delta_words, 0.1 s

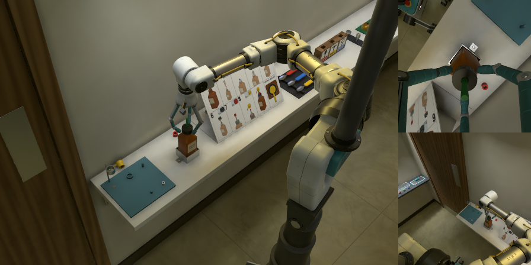R -34 1255 1199, 0 100 1, -78 0 63, 49, tips 0 -31 200, 27 16 199, -27 16 199. Base. Camera 1410, 1 73 68, 100 -1 0

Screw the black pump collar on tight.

R up 1 ccw 39 open 1t500500500i500500500m500500500 B500500500
